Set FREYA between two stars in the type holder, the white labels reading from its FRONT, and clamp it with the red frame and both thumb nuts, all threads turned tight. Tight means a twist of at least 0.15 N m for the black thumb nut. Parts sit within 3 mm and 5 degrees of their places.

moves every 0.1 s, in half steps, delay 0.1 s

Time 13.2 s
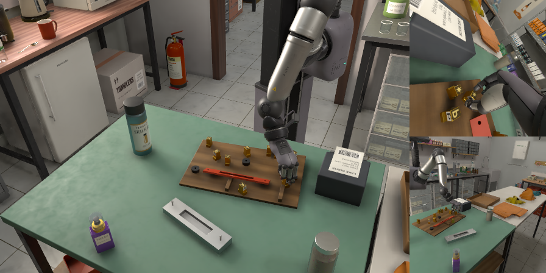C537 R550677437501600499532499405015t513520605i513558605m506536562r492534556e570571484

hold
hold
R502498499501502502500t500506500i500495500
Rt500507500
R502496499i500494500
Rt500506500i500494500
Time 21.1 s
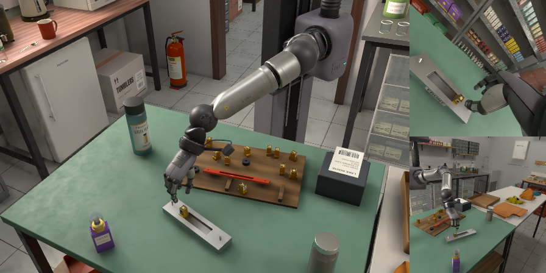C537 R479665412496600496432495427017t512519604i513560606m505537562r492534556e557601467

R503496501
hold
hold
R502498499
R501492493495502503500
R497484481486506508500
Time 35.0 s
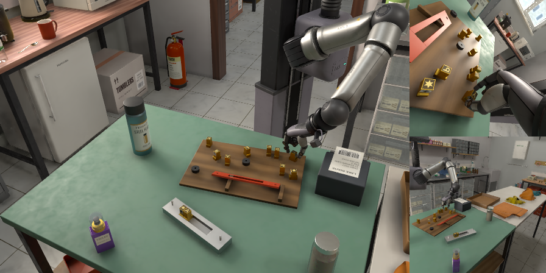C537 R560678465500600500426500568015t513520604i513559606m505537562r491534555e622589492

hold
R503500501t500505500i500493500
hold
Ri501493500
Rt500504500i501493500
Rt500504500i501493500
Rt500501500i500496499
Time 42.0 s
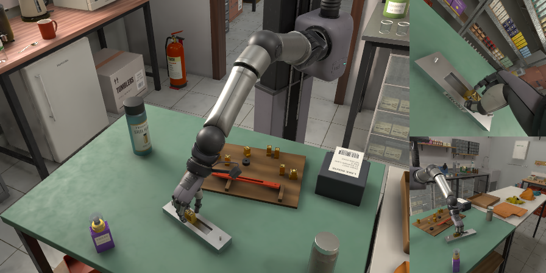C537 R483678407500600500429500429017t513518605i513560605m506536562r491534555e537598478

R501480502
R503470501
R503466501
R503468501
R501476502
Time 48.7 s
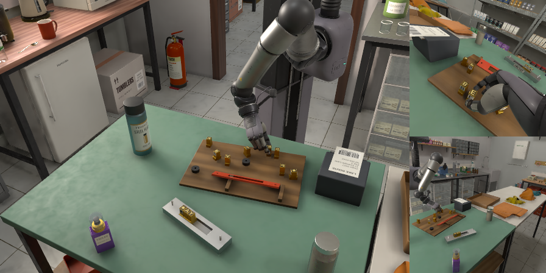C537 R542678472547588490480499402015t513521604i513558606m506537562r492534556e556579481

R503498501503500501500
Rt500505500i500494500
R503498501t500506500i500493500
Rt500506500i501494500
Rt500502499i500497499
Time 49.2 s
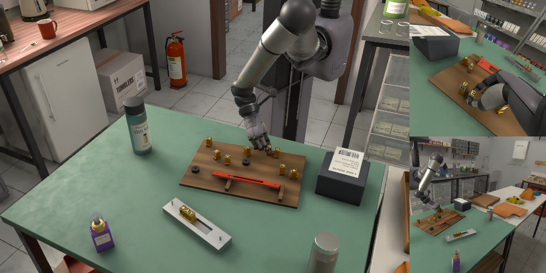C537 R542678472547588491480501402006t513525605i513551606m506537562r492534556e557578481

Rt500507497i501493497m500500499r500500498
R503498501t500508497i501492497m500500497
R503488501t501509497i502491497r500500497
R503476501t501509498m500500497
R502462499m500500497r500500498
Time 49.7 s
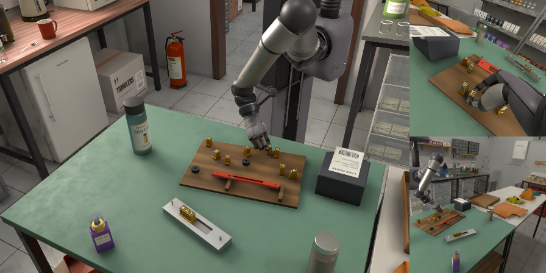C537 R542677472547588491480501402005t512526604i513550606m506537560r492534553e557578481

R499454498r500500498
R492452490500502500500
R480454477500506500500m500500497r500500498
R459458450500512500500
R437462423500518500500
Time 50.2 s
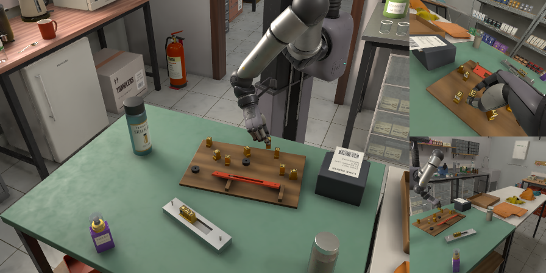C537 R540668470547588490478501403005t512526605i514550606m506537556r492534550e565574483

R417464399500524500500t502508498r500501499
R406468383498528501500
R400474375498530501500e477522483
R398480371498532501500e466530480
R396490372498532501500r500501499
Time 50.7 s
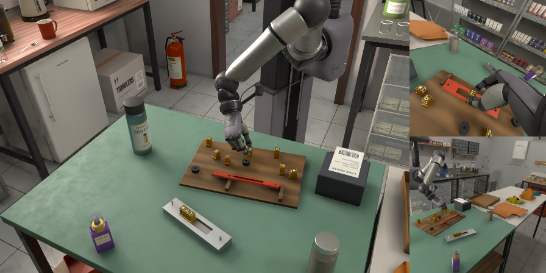C537 R522662447544588482461501408005t513526605i514550606m506537554r492535549e565575481

R396500372498532501500
R395512371498532501500
R396518372498532501500
R402524378498530501500
R410528390499528503500
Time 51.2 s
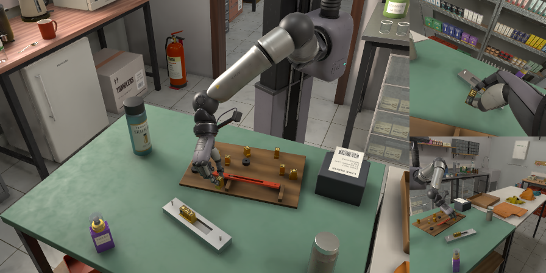C537 R500663420540588473442501419005t513526605i514550606m506537554r492536548e555586475

R429528411499522503500
R448528437498518501500
R470530466
R486532487498506501500
R496528497
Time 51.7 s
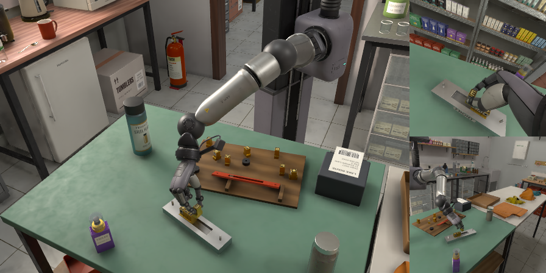C537 R487670404535588468432501427005t513526605i514550606m506537554r492536548e546602471

R500524500
R501516502
R503510501
hold
hold
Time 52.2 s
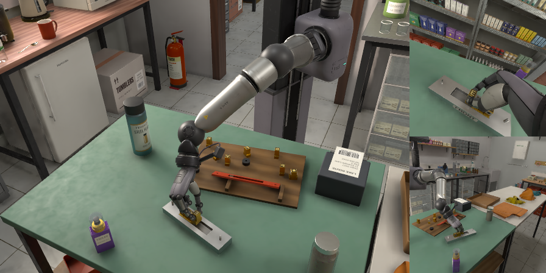C537 R487674404535588467431500427005t513526605i514550606m506537554r492536548e544604471

hold
R498500505500506500500
R495502507499510498500
R495504507
R497506504
R499506503
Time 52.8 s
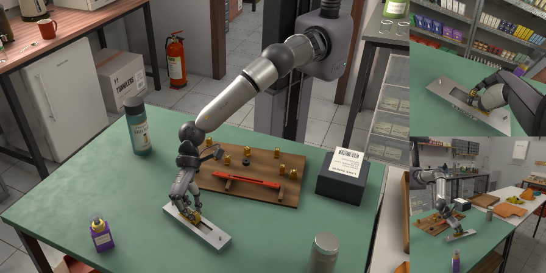C537 R486675404534588466428500430005t513526605i514550606m506537554r492536548e544604471

R501508502
R501508502
R503510501
R501508502t502509498i500492498
R501506502
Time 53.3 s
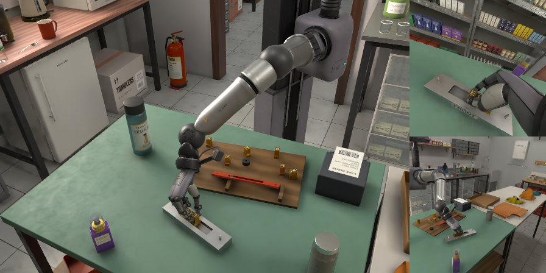C537 R486677405534587465428501431005t513526605i514550606m506537554r492536548e543605471

hold
R502500504
hold
hold
R501500502
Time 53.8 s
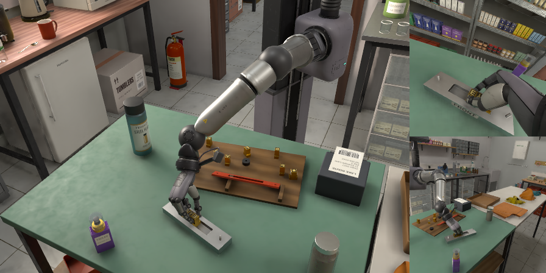C537 R486678405534587465428500431005t514526605i513550606m506537554r492536548e543606471

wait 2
Rt500506498i501493498
Rt500502499i500498499
Rt500499500i500501500
Rt500498500i500502500
Rt500497500i499503500
Rt500496500i499504500
Rt500495500i500507500m500499503r500499503
R503496501t499497500m500498504r500499504
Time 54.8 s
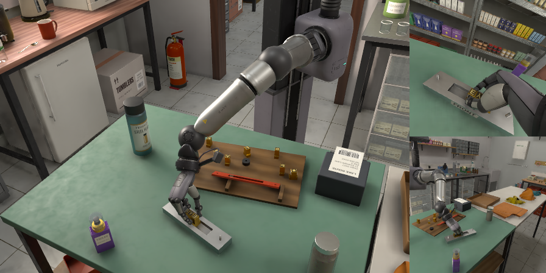C537 R485678405534587465428501431012t514522605i512555606m506537554r492536548e543606471

Ri500503500m500500506r500499505
Rm500501505r500499504
Rm500500502
Rm499500502r500500502
Rr500500501
hold
R501496502
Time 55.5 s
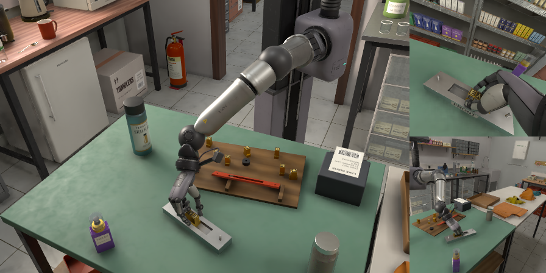C537 R485678405534587465428501431016t513520605i513559606m505536562r492534555e543606471

R501488502
R501480502
R502472504501498502500
R504466507503492501500
R506466519504474503500e491488509
R509470534506454506500e478492514
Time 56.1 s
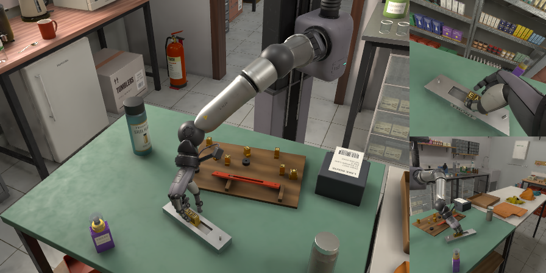C537 R485674405534588466429501430016t513520605i513559606m505536562r492534555e544604471

R514472551506428511500
R518474566506408515500
R522476574505394518500
R524478581503388519500
R526480581501384518500
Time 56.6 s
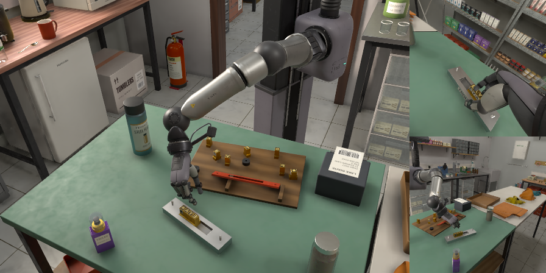C537 R488669416538592489473500404016t513520605i513559606m505536562r492534555e538604474

R527482583498384517500
R527486583495384516500
R528492585491384516500e486510508
R529496587488384516500e496498502
R529502587487384514500e511490494
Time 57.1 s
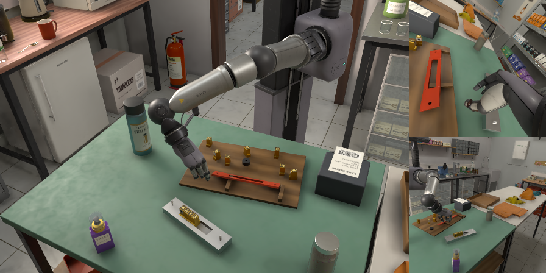C537 R493666434523596514553500415016t513520605i513559606m505536562r492534555e533608477

R529506587485384510500e523486488
R527510588483384507500e532484483
R527514588481384503500e541480480
R527518588480384502500e548476479
R526520586481386499500e551472481
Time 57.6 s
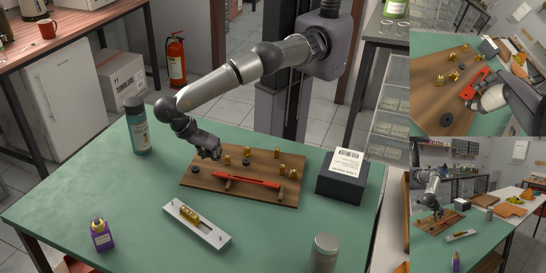C537 R497667452502599513599500483016t513520605i513559606m505536562r492534555e538604475

R525520582485392497500
R520522569488410495500
R515522553491432496500
R508526532495458496500
R505526518497478499500
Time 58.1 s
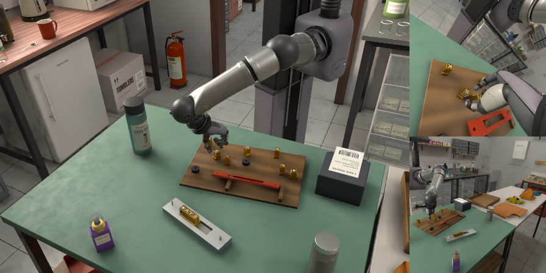C537 R501672468500600501585500552016t513520605i513559606m505536562r492534555e548599471

R504526507
R504524503
R503516501
R500510500
hold
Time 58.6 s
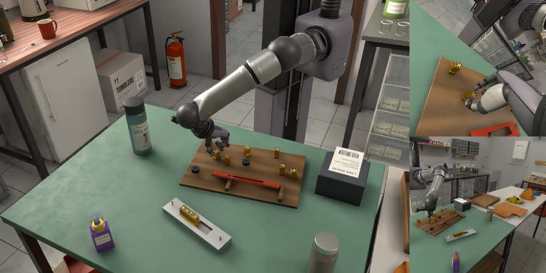C537 R502677470500600500580500560016t513520605i513559606m505536562r492534555e548600471

hold
R503498501
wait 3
R503498501t499505500i500493500
R504498500502502499500t499506500i500492500
Ri501491499
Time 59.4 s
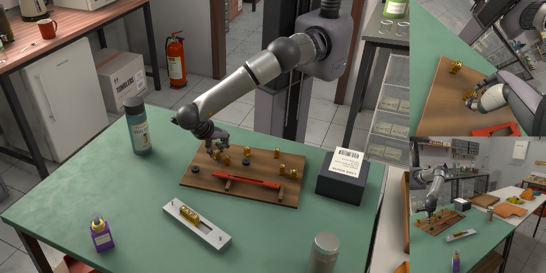C537 R502678469500600500580500560012t513522605i513556606m505536562r492534555e548600471

Rt500506499i501491499
R503500501t501506500
Rt501505499i501495499
Rt501508497i501492497m500500498r500500498
R501498502m501500497
R501488502r500500497
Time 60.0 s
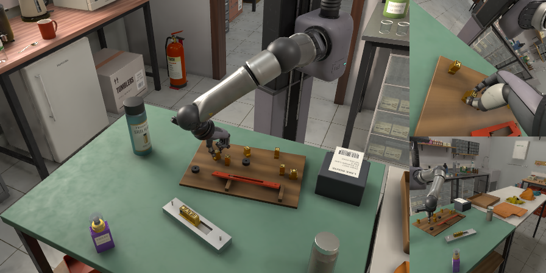C537 R502678469500600500580499559006t512525605i513549606m505536562r492534555e548600471

R501474502t501508498m500500497
R503460501
R502452499500502500500m500500497r500500498
R500452491500512500500
R497458479500526500500e489490508
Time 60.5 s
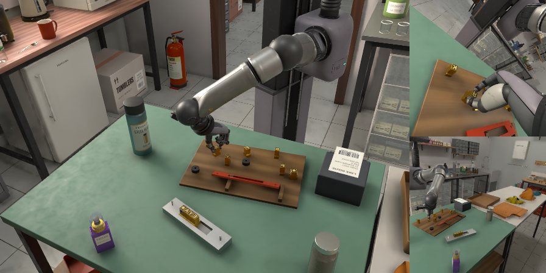C537 R502673469500600500581499559005t513525604i513549606m505537558r492534552e549598471

R494464460501552502500m500500498r500501498e473498513
R490468440500576500500
R487470423500598500500
R484472413500612500500
R486476407500618500500
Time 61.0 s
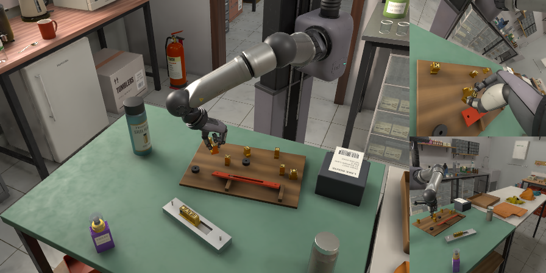C537 R501665460500600501597500524005t513525604i513549606m506537555r492535549e545598473

R485478406498620501500e488492511
R484482404498622501500e501484506
R484486404498622501500
R484492404497622499500
R484500404498622501500
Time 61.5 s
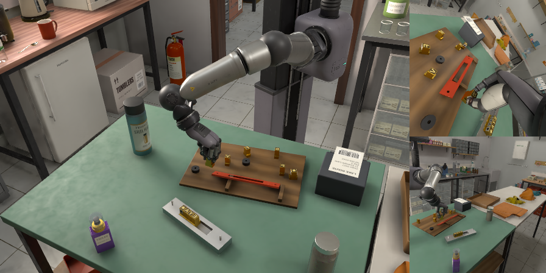C537 R497661440500600501581501442005t513525604i513549606m506537555r492535549e543597475

R484506404498622501500
R484510404498622501500
R484514404498622501500
R484518404498622501500
R484522408499618503500
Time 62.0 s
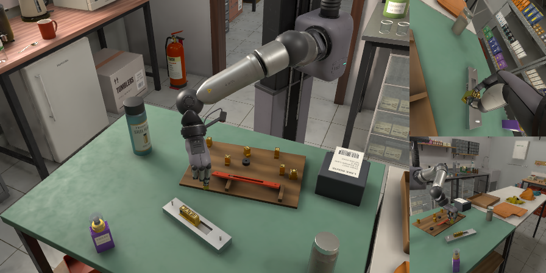C537 R493663420501600500507500400005t513525604i513549606m506537555r492535549e553596470

R487522414499610503500
R488524429499590503500
R492524447499568503500
R494528469498542501500
R498528488498522501500
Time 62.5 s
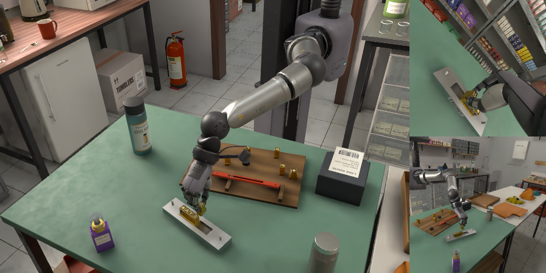C537 R490668403501600500438501421005t513525604i513549606m506537555r492535549e563609463

R501528497
R501524502
R501516502
R501510502
hold
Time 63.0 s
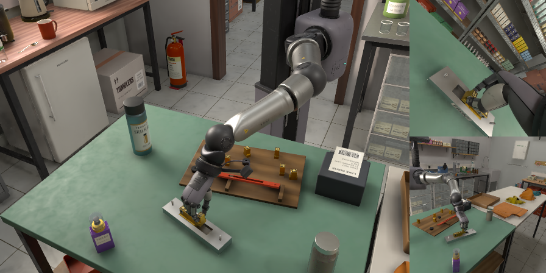C537 R490673401500600500431500428005t513525604i513549606m506537555r492535549e564615462

hold
hold
R497498504497502504500
R494498506496504505500
R494500506
R497502504
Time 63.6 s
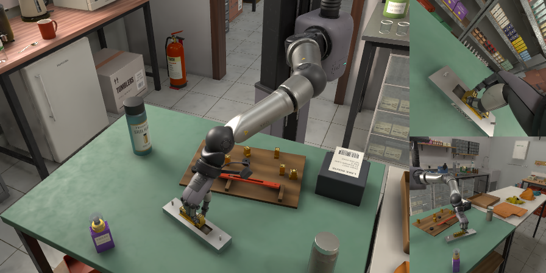C537 R489674401499600499430498428005t513525604i513549606m506537555r492535549e564615462

hold
R501504502
R501506502
R501508502
R501508502
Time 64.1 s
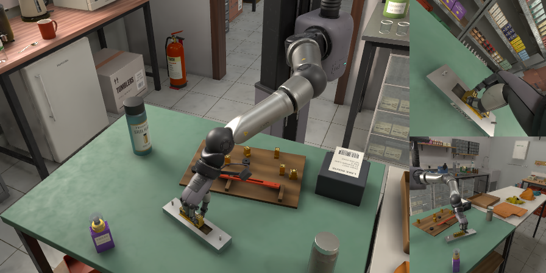C537 R488675401498600498430497429005t513525604i513549606m506537555r492535549e564615462

R501508502e491500500
R501506502
R501506502
hold
R500502504
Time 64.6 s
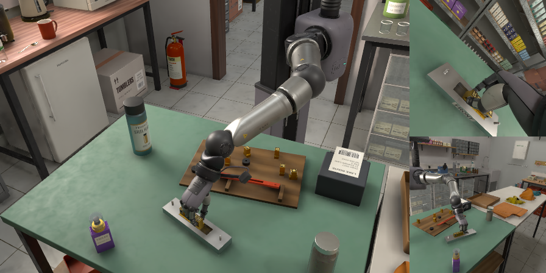C537 R488677401498600498430497429005t513525604i513549606m506537555r492535549e563616462

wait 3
Rt500505499i501494498m500501499r500501499
Rt500502500i500498500m500500499r500500499
R501498502t500499500i500501500m500499500r500499500
Rt500498500i500502500m500499501r500499501
Rt500497500i500503500r500500501
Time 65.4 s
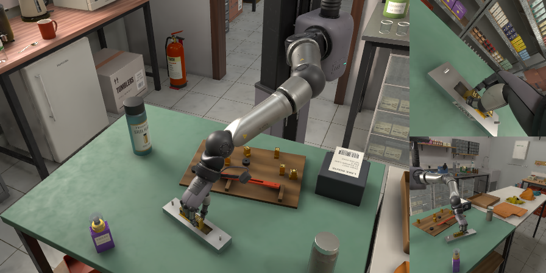C537 R488678402498600498430497429007t513525605i513550606m506537554r492535548e563616462

Rt500496500i499504500
Rt500495500i499507500m500501503r500500503
Rt500498500m500500504r500499504
Rm500499503r500499505
Rm500499503
